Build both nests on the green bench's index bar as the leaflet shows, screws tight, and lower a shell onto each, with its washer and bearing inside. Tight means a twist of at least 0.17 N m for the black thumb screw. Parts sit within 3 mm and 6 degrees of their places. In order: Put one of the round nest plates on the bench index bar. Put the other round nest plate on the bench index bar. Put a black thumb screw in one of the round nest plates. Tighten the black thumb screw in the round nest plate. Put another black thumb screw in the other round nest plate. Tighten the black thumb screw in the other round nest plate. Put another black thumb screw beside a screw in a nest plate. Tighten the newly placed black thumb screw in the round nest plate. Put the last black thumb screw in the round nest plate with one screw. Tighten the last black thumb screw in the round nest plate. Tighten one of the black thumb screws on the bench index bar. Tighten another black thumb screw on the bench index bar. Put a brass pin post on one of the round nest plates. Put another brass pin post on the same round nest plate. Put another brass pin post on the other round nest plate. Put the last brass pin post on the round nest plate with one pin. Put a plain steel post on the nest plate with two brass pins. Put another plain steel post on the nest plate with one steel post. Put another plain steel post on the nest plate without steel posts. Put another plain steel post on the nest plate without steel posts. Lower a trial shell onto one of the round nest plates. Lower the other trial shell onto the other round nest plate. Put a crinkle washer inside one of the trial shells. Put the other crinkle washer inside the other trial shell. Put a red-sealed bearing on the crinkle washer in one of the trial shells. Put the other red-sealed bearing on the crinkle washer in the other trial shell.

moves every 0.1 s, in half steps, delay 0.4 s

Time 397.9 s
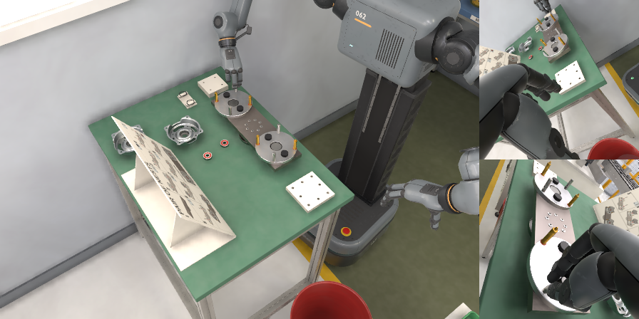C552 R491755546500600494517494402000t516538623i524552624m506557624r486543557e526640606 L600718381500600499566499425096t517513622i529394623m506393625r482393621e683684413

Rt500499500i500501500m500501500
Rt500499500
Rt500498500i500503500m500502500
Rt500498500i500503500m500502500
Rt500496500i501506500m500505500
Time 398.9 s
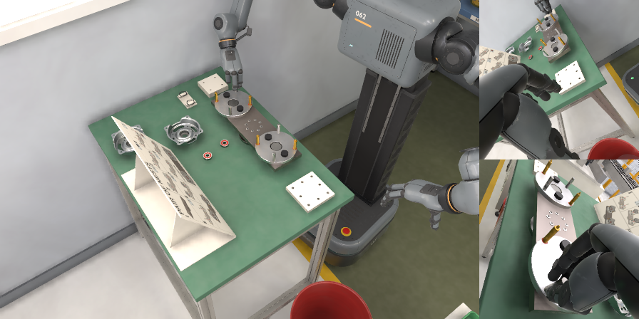C552 R491756546500600494517494402007t516534623i524556624m506560625r486543557e526641606 L600718381500600499566499425096t517513622i529394623m506393625r482393621e683684413

Rr500499504
hold
hold
hold
hold
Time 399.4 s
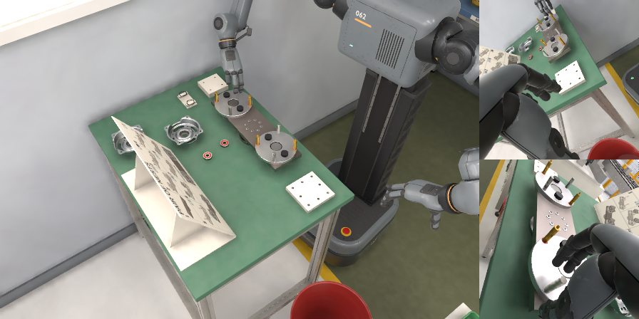C552 R491756546500600494517494402055t516511624i527582625m506583625r487541565e526641606 L600718381500600499566499425096t517513622i529394623m506393625r482393621e683684413

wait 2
R500482500
R498460498500498500500
R477448477500470500500
R450452453500436500500
R437466447502416500500
R432480452502410500500
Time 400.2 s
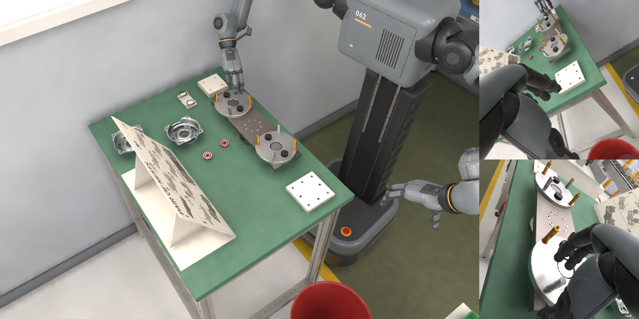C552 R491755546500600493517494402064t516506623i527587624m506587625r487540567e526640605 L600718382500600499566499425096t517513622i529394623m506393625r482393621e683684413

R435486457504410501500e426644453
R444486454504410501500e421618412
R449484449504408501500e425584385
R450486449504406503500
R449484449502406502500
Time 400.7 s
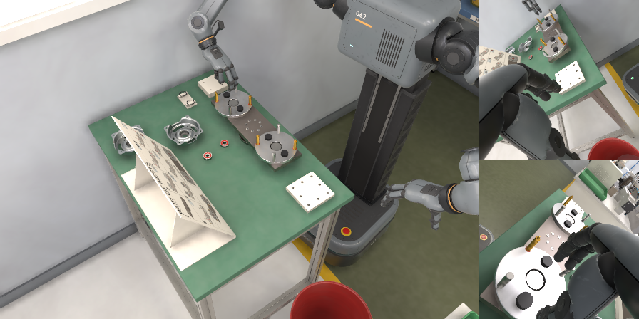C552 R479744535502600494567494426064t516506624i527587624m506587625r487540567e516658604 L600718381500600499566499425096t517513622i529394623m506393625r482393621e683684413

R446486450502406502500e462504368
R446488450502410502500e472474369
R445488448500416502500e481458370
R446490450499428504500e492462382
R452498455501442504500e506482398
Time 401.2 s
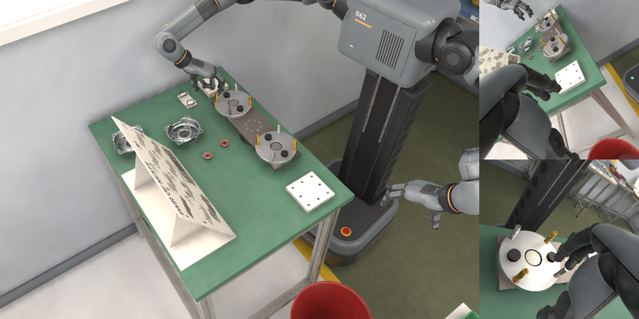C552 R465740523505600499600495502064t516506624i527587624m506587625r487540567e499679576 L600718381500600499566499425096t517513622i529394623m506393625r482393621e683684413

R466504469501462504500
R484504486500482502500
hold
hold
hold
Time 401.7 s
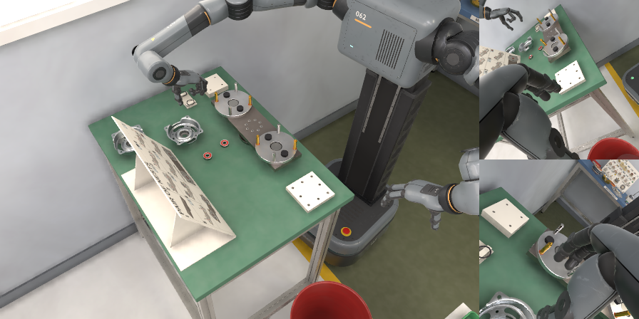C552 R451738510504600502575496566064t516506624i527587624m506587625r487540567e495672544 L600718381500600499566499425096t517513622i529394623m506393625r482393621e683684413

R500504500 L500504500
R500516500e500514500 L500516498e500514500
R500532500e500532500 L500530500e500530500
R500544500e500544500 L500544500e500544500
R498552500e500550498 L500552500e500548502
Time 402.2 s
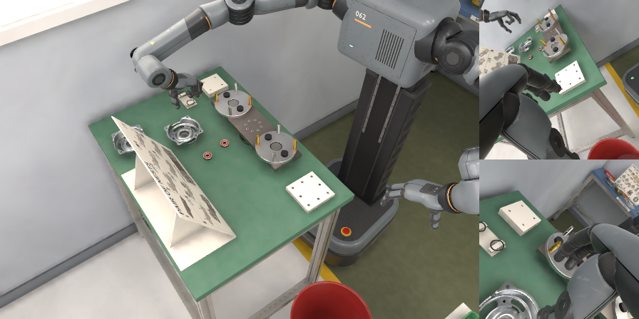C552 R449739509503600502570497572064t516506624i527587624m506587625r487540567e496672540 L600718382500600499566499425096t517513622i529394623m506393625r482393621e683684413

R500550500e500548498 L500552500e500546502
R500540500e500538500 L500540500e500538500
R500540500e500538500 L500538500e500540500
R500542500e500542500 L500542502e500544500
R500544500e500546502 L500544500e500546500
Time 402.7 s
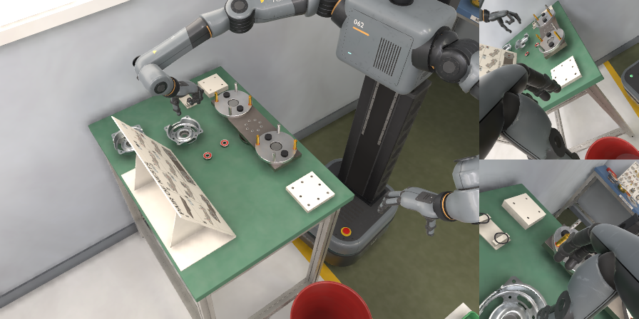C552 R448748509503600502570497572064t516506624i527587624m506587625r487540567e496681540 L600728381500600499566499425096t517513622i529394623m506393625r482393621e683693413

R500540500e500542502 L500540500e500544500
R500528500e499534504 L500528500e500536500
hold
hold
hold
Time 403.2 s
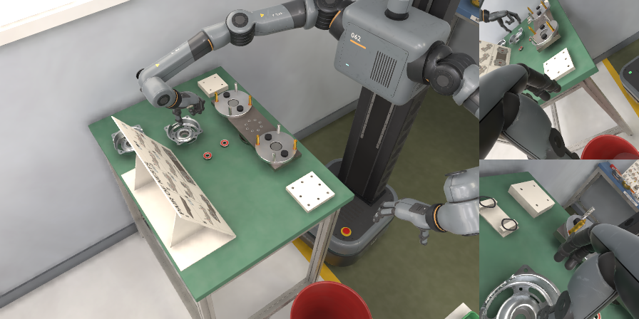C552 R448760509503600502570497572064t516506624i527587624m506587625r487540567e496693539 L600740381500600499566499425096t517513622i529394623m506393625r482393621e683704413

hold
hold
R500520500
R502538502502498500500
R502544502
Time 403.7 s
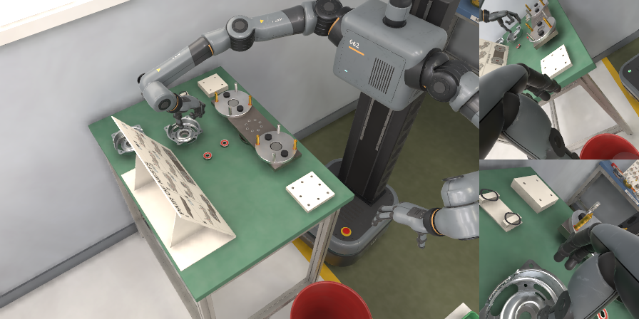C552 R449763509503600502570497572064t516506624i527587624m506587625r487540567e496697540 L600743381500600499566499425096t517513622i529394623m506393625r482393621e683709413

R500538500500500502500
R500530500
R500520500
R500510500
R500504500
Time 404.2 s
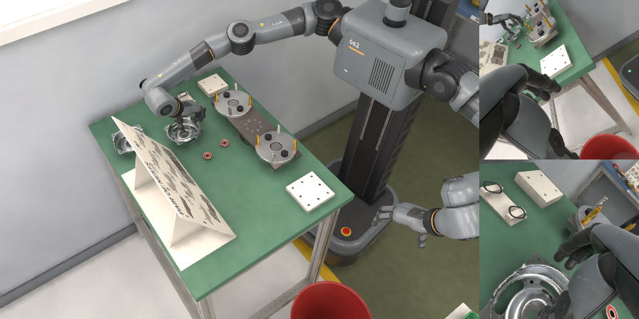C552 R449770509503600503569496572064t516506624i527587624m506587625r487540567e497701538 L600743381500600499566499425096t517513622i529394623m506393625r482393621e683709413

hold
hold
Rt500506500i499494500m500495500
hold
Ri499494500m500495500
Rt500505500i500495500m500495500
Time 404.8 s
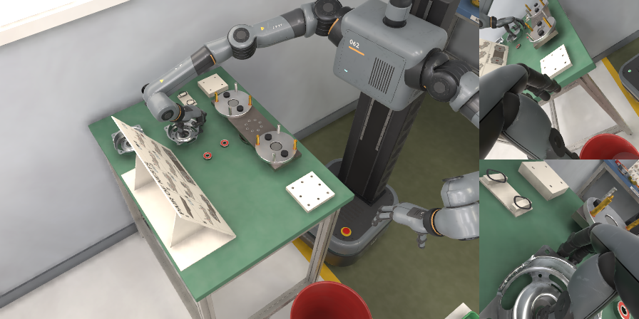C552 R449775509502600502569497572064t517506624i527587624m506587625r487540567e497703537 L600743381500600499566499425096t517513622i529394623m506393625r482393621e683709413

Rt500504500i500495500m500495500
Rt500504500i500495500m500495500
Rt500504500i500496500m500495500
Rt500504500i500495500m500495500
Rt500504500i500496500m500495500
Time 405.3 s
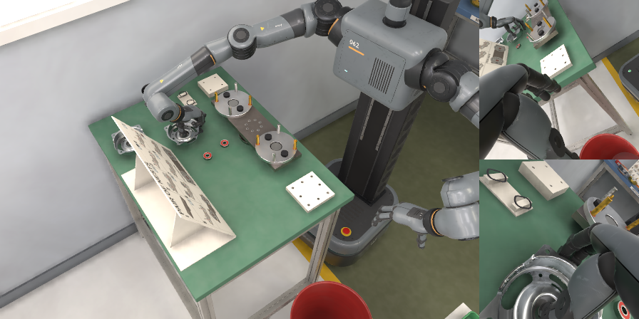C552 R449775509502600502569497572050t517513624i526579624m506580625r487540567e497703537 L600743381500600499566499425096t517513622i529394623m506393625r482393621e683709413

Rt500504500i500496500m500495500
Rt500504500i500501500m500495500
Rt500504499i500498500m500498499
Rt501515497i499493499m500493497r500500497
Rt502525494i499488498m500489496
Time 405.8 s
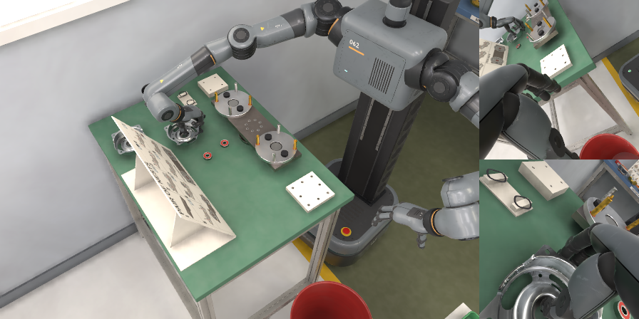C552 R449775509502600502569497572037t517519624i526572624m506573625r487540567e497703537 L600743381500600499566499425096t517513622i529394623m506393625r482393621e683709413

R500488500t502519496i499491498m500490497r500500497
R500470500t502519496i499490498m500489497r500500497
R500456500r500500497
R500450500m500490497r500500497
R502460500t502522495i499490498m500489497r500500497
Rt502525493i499488497m500488496
R500496500t503528492i499487496m500486495r500501497
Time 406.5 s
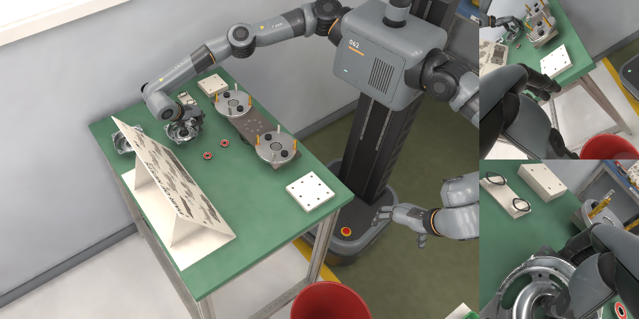C552 R448772509502600503569497572034t517521623i526571625m506571624r487540563e497702538 L600743381500600499566499425096t517513622i529394623m506393625r482393621e683709413

Ri499487497
Rt503527492
R508484503500508500500r500501499
R517458506500522500500e496470532
R539440513498544502500e491456567 Le502498500
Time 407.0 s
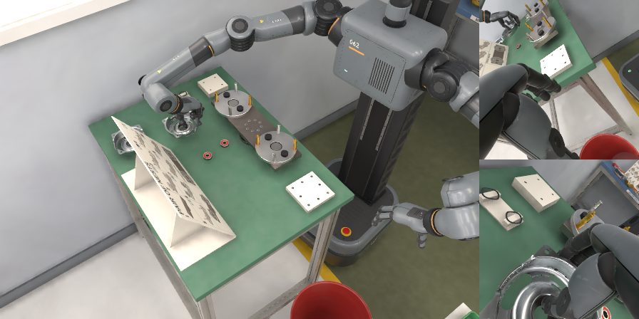C552 R449765509502600502569497572033t516521623i526570624m506571624r487541559e496698540 L600743381500600499566499425096t517513622i529394623m506393625r482393621e683709413

R565436523498570502500e495458610
R585442530500586500500e506466632
R589448530500592500500e521466638
R591456531500594498500e539464641
R591456529498596498500e558456639
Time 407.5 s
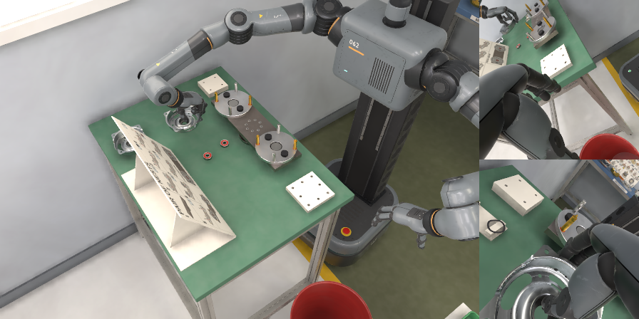C552 R453758510502600502581498559033t516521623i526571625m506571624r487542557e495692547 L600743381500600500566499425096t517513622i529394623m506393625r482393621e683709413

R595462529498594498500e577446632
R601474532500590498500
R587498526500576498500
R554526516498550498500
R525534506498528498500
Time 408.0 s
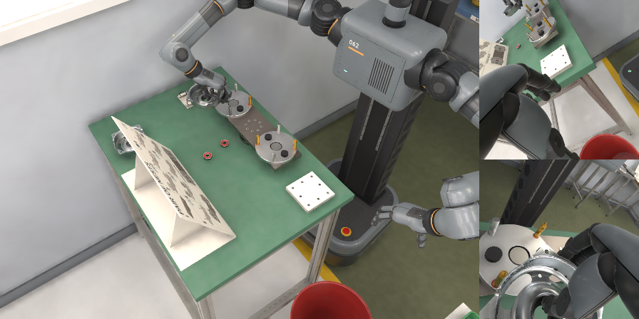C552 R476745518501600501598500479033t516521623i526571625m506571624r487542557e503682584 L600743381500600500566499425096t517513622i529394623m506393625r482393621e683709413

R506522501
hold
R502498502
hold
R502498500
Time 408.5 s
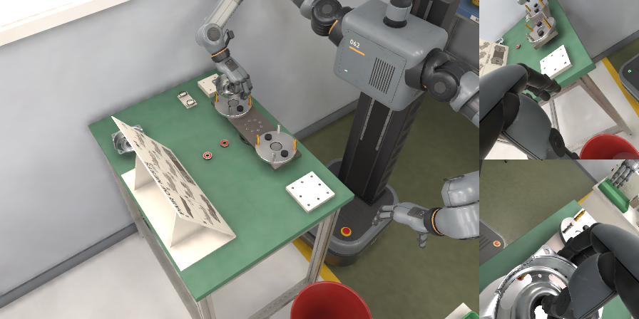C552 R494746523501600500570499429033t517521623i526571625m506571624r487542557e521672604 L600743382500600499566499425096t517513622i529394623m506393625r482393621e683709413

R500502498500502502500
R500514500
R502530502
R502538500
R500536500
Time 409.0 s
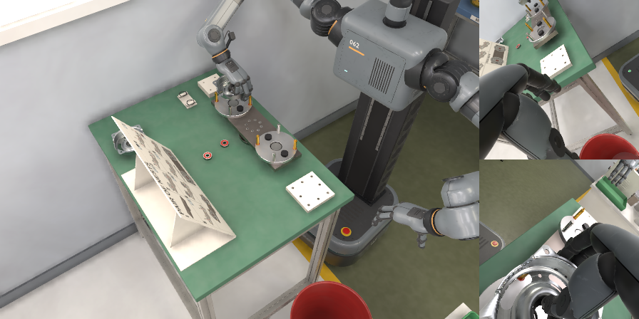C552 R494747523502600500570499428033t517521623i526571625m506571624r487542557e521672605 L600743382500600499566499425096t517513622i529394623m506393625r482393621e683709413

R498528500
R500520500
R502516500500500500500
R502520502
R500522502
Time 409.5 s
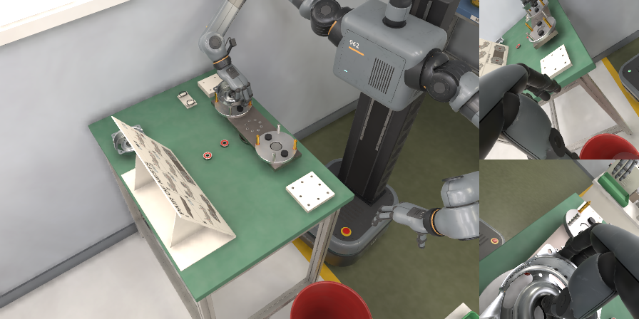C552 R494754523501600500569499428033t517521623i526571625m506571625r487542557e519673604 L600743381500600499566499425096t517513622i529394623m506393625r482393621e683709413

hold
hold
R499514504
R499506504
R500498502
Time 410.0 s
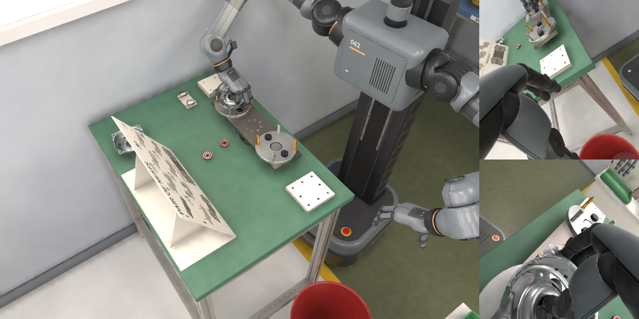C552 R494756523499600501569501427033t515522623i526571625m506572625r487542557e518674603 L601743381500600499566500425096t517513622i529394623m506393625r482393621e683709413

R500492502
hold
hold
hold
hold
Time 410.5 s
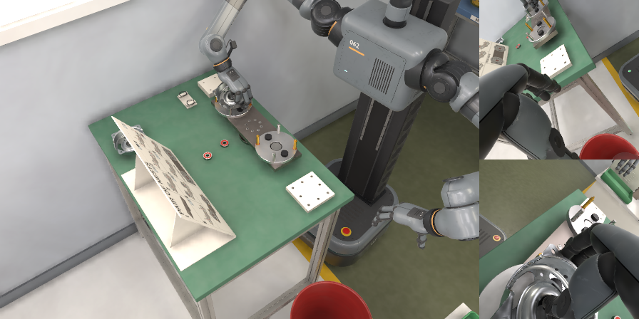C552 R494756523500600501569501428033t516522623i526571625m506572625r487542557e519674603 L600743381500600499566499425096t517513622i529394623m506393625r482393621e683709413

hold
R500504498
R500508498
R500510500
R500512500
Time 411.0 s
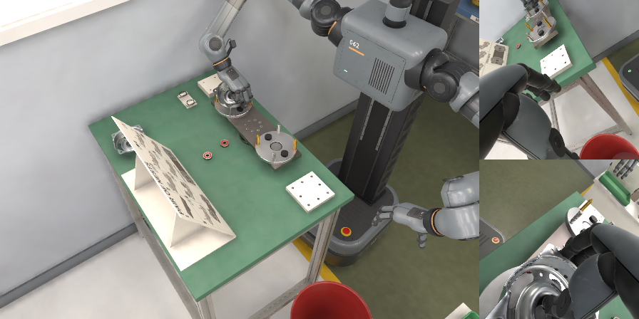C552 R494755523501600500569499428033t516521623i526571625m506571625r487542557e519674604 L600743381500600499566499425096t517513622i529394623m506393625r482393621e683709413

R500516502
R500518502
R500522502
hold
hold
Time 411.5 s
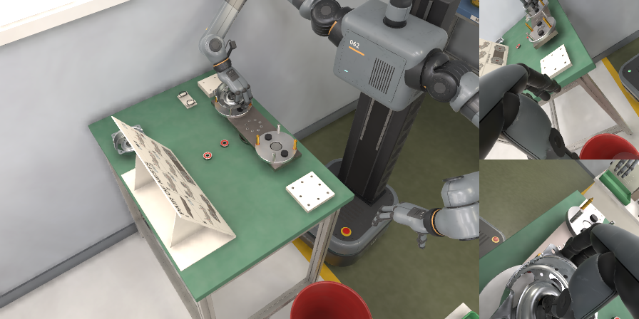C552 R494756523501600500569500428033t516521623i526571625m506572625r487542557e518674603 L600743381500600499566500425096t517513622i529394623m506393625r482393621e683709413

R500514502
R500506502
R500500502
R500494502
R500494502
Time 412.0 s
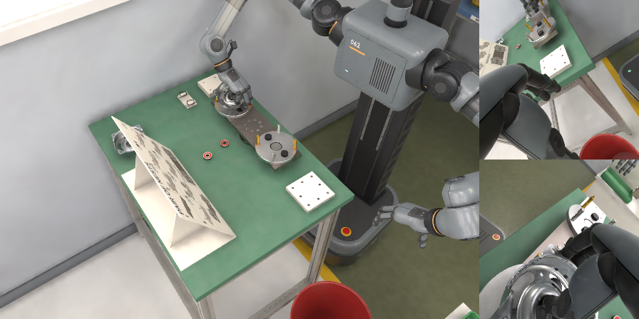C552 R494756523499600501569502427033t516522623i526571625m506572625r487542557e518674603 L601743381500600499566500425096t517513622i529394623m506393625r482393621e683709413

hold
R502498500
hold
hold
R498502500
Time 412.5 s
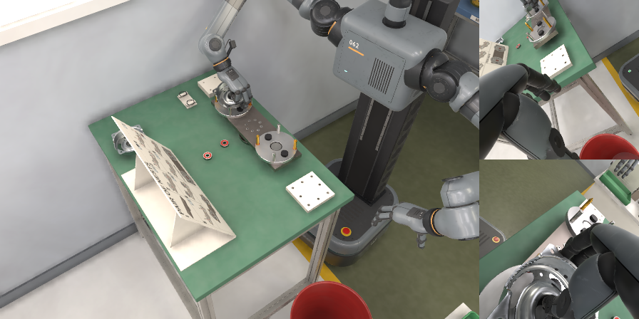C552 R494755523501600500569500428033t516522623i526571625m506572625r487542557e519674603 L600743381500600499566499425096t517513622i529394623m506393625r482393621e683709413

R498504500
R498510500
R500514500
R500518502
R500522502
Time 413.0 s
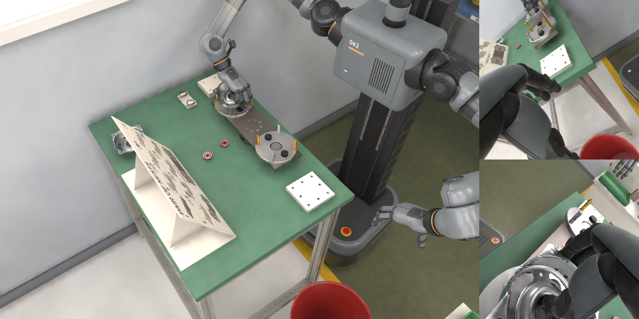C552 R494755523501600500569499428033t516522623i526571625m506571625r487542557e519674603 L600743381500600499566499425096t517513622i529394623m506393625r482393621e683709413

R500522502498498498500
R499522504
hold
hold
R499514504
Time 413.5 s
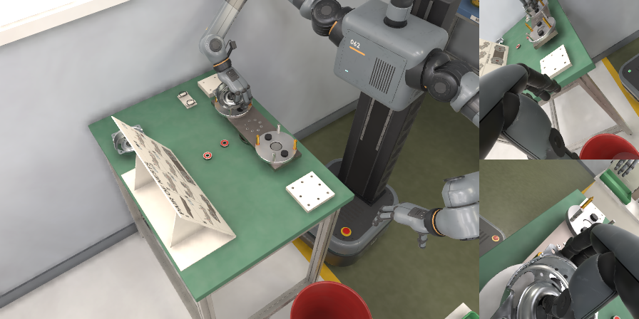C552 R494756523500600501569501427033t516522623i526571625m506572625r487542557e518674603 L601743381500600499566500425096t517513622i529394623m506393625r482393621e683709413

R499508504
R498500502
R500494502
hold
R502496500
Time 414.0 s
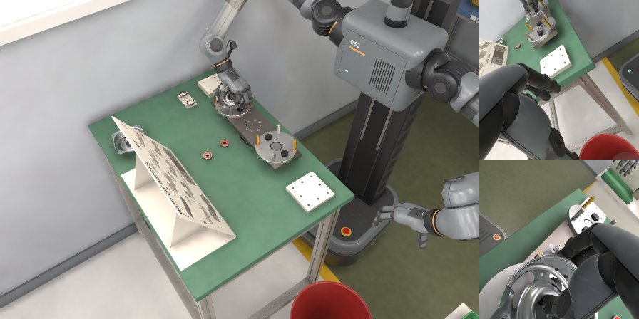C552 R494756523499600501569501428033t516522623i526571625m506572625r487542557e518674603 L600743381500600499566500425096t517513622i529394623m506393625r482393621e683709413

hold
hold
R500502498
R501504496
R501506496
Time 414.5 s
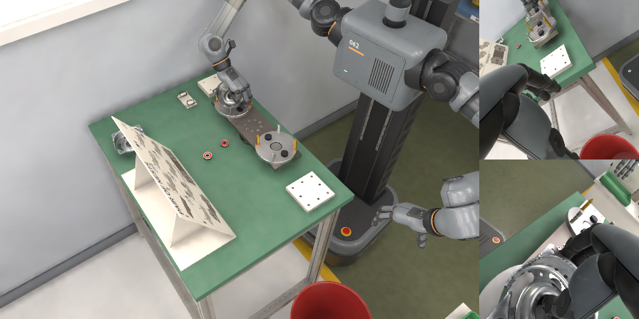C552 R494755523501600500569499428033t516522623i526571625m506572625r487542557e519674603 L600743381500600499566499425096t517513622i529394623m506393625r482393621e683709413

R500510498
R500512500
R500516500
R500520500
R500522502
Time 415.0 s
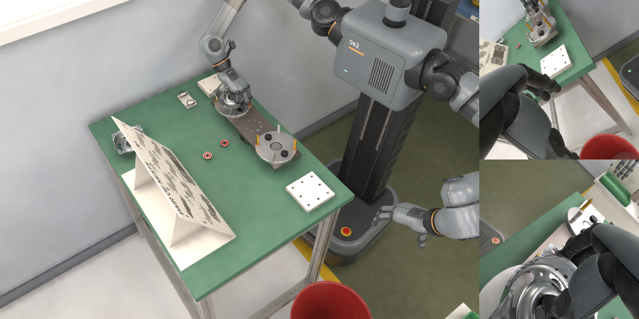C552 R494756523501600500570499428033t516522623i526571625m506572625r487542557e518674603 L600743381500600499566499425096t517513622i529394623m506393625r482393621e683709413

R500522502
R500522502497500495500
hold
hold
R500516500
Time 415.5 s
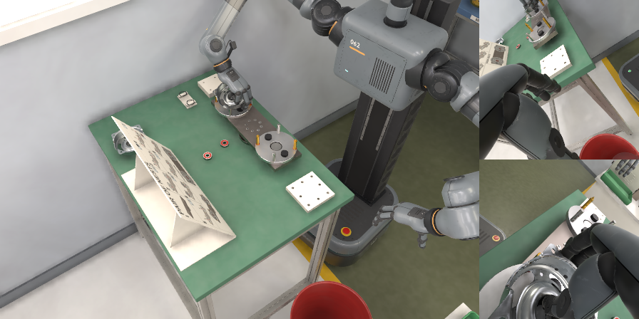C552 R494756523499600501569501428033t516522623i526571625m506572625r487542557e518674603 L600743382500600499566500425096t517513622i529394623m506393625r482393621e683709413

R500508500
R500500502
R500494500
R500494500
hold
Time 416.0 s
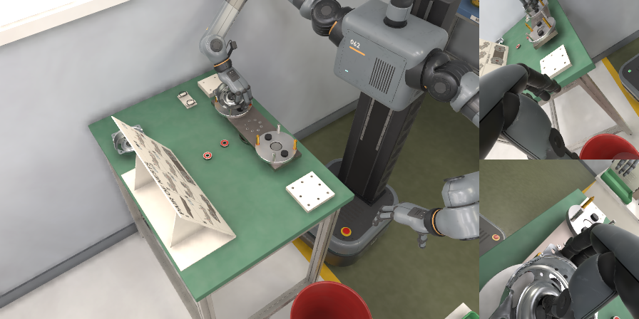C552 R494756523499600501569501428033t516522623i526571625m506572625r487542557e518674603 L600743382500600499566500425096t517513622i529394623m506393625r482393621e683709413

hold
hold
hold
R500502500
R498504500
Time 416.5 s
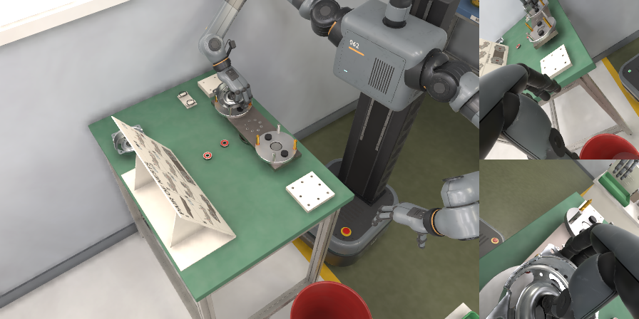C552 R494755523501600500569499428033t516522623i526571625m506571625r487542557e519674603 L600743381500600499566499425096t517513622i529394623m506393625r482393621e683709413

R498510500
R500514500
R500518502500500500500
R500514500
R500510502
R500510502
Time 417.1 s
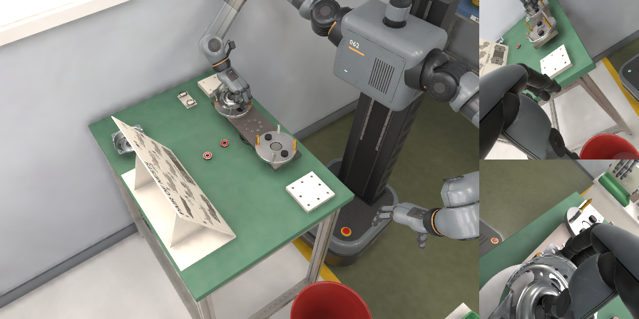C552 R494756523501600499569499428033t516522623i526571625m506572625r487542557e518674603 L600743381500600499566499425096t517513622i529394623m506393625r482393621e683709413

hold
hold
R500502502
R500494502
R500488500
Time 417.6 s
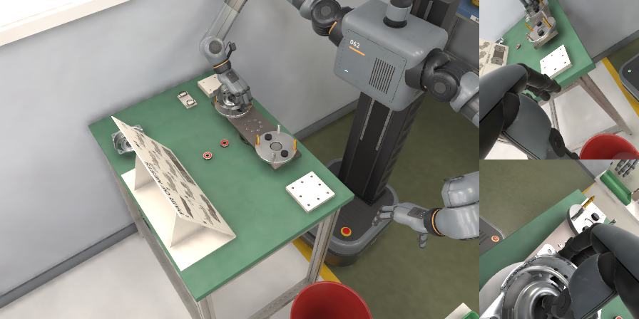C552 R494758523500600500569500428033t516521623i526571625m506571624r487542557e518675603 L600743381500600499566500425096t517513622i529394623m506393625r482393621e683709413

R500482500
hold
hold
hold
Rt502527493m500487496r500501499
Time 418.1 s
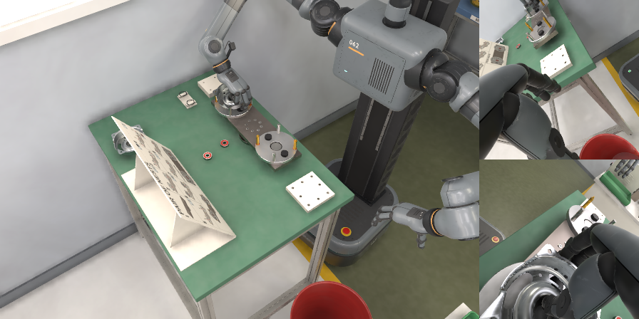C552 R494757523501600500569499428033t516521623i526571625m506571624r487542557e518674603 L600743381500600499566499425096t517513622i529394623m506393625r482393621e683709413

R500498500500500502500
R504500503493498507500
R507502505488496511500
R505506505493496509500
R502508500
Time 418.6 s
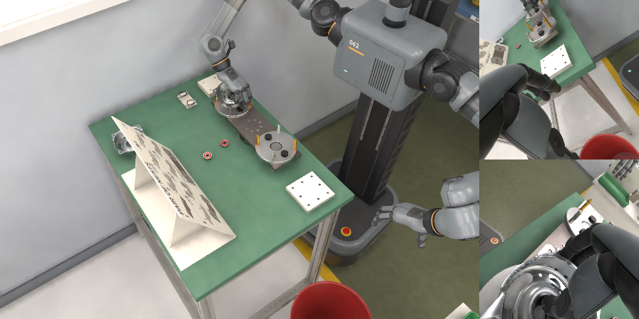C552 R494755523502600499569498428033t516521623i526571625m506571624r486542557e519674603 L600743381500600499566499425096t517513622i529394623m506393625r482393621e683709413

R500510500500500500500
R500510500
R500508500
R502508500
hold
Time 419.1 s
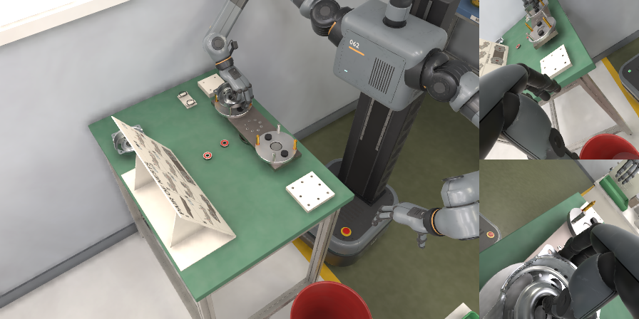C552 R495757523496600494571499430033t516521623i526571625m506571625r486543556e521673605 L600743382500600499566499425096t517513622i529394623m506393625r482393621e683709413

hold
hold
R500498502
R500490502
R500484500
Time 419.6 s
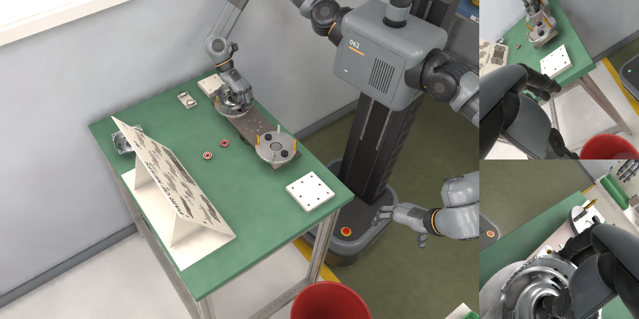C552 R495758523495600494571499430033t515521623i526571625m506571625r486543556e520673605 L600743382500600499566499425096t517513622i529394623m506393625r482393621e683709413

R500482500
R500486500
hold
hold
hold
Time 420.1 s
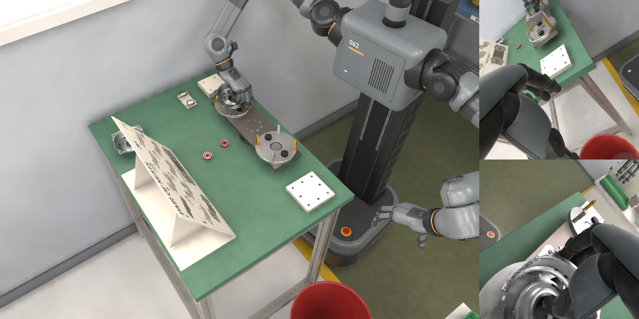C552 R495757523496600494571499430033t515521623i526571625m506571625r486543556e521673605 L600743382500600499566499425096t517513622i529394623m506393625r482393621e683709413

R500502500496504501500
R498504500494510503500
R500508502
R502512500
R500514500
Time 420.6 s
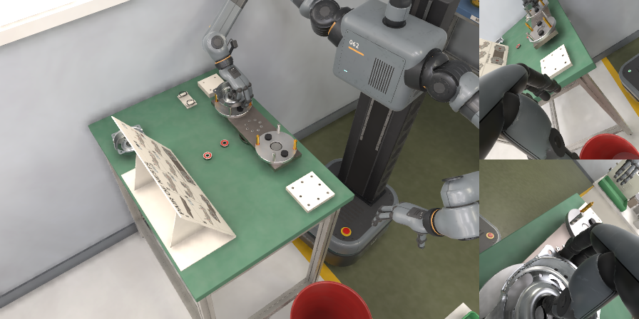C552 R494755523496600493571498429033t515521623i526571625m506571625r486543556e521672605 L600743381500600499566499425096t517513622i529394623m506393625r482393621e683709413

R498512500
R500506500
hold
hold
hold
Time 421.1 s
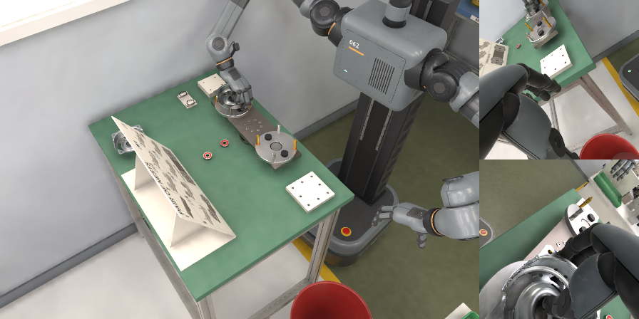C552 R494758523495599491568497427033t515521623i526571625m506571625r486543556e522672606 L600743381500600499566499425096t517513622i529394623m506393625r482393621e683709413

R500502500500500500500t503521495i499490498m500490497
Rt501507499i500497499m500497499
Rt500499500i500501500m500501500
Rt500499500i500501500m500501500
Rt500499500i500502500m500502500
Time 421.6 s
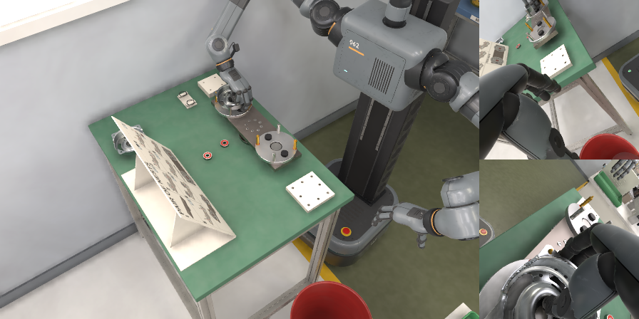C552 R494759523495599491568497427033t515521623i526571625m506571625r486543556e522672606 L600743381500600499566499425096t517513622i529394623m506393625r482393621e683709413

Rt500498500i500502500m500502500
Rt500495500i501506500m500505500r500499502
Rt501489500i501510500m500510500r500499505
Rt501491500i501509500r500499505
Rt501495500r500499505
Rr500499505
Ri500501500r500499505
hold
